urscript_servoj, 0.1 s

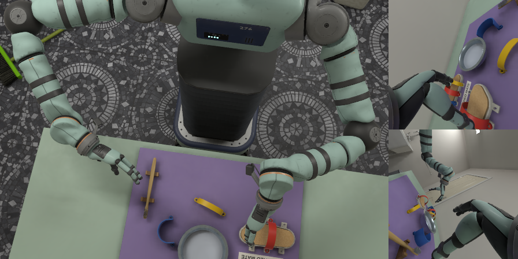R joints 60 90 -71 110 15 31 32, 507 -226 162, 50 50 -71, 16 75 64, 81, tips 13 -11 103, 18 89 104, 4 90 106. L joints 62 43 -42 103 66 -102 61, 585 143 124, 14 25 -96, -92 39 -3, 81, tips 13 10 103, 18 -89 104, 4 -90 105. Torso joints 225. Base. Camera 642 -23 1170, -27 -4 -96, -15 99 0
servoj([1.0471, 1.5656, -1.2443, 1.9159, 0.2614, 0.5437, 0.5602]) # right
rq_move(0) # right
set_thumb([0.013, -0.011, 0.103]) # right
set_index([0.018, 0.089, 0.104]) # right
set_middle([0.004, 0.090, 0.106]) # right
servoj([1.0862, 0.7433, -0.7354, 1.7990, 1.1567, -1.7728, 1.0583]) # left
rq_move(0) # left
set_thumb([0.013, 0.010, 0.103]) # left
set_index([0.018, -0.089, 0.104]) # left
set_middle([0.004, -0.090, 0.105]) # left
set_torso([0.225])
set_base([0.000, 0.000, 0.0000])

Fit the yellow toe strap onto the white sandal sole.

servoj([1.0474, 1.5648, -1.2448, 1.9148, 0.2608, 0.5439, 0.5607]) # right
set_thumb([0.013, -0.010, 0.104]) # right
set_middle([0.004, 0.089, 0.106]) # right
servoj([1.0503, 0.7678, -0.7346, 1.8555, 1.1719, -1.5552, 0.7129]) # left
set_thumb([0.012, 0.010, 0.103]) # left
set_index([0.017, -0.088, 0.104]) # left
set_middle([0.003, -0.089, 0.105]) # left
set_base([0.000, 0.000, 0.0002])
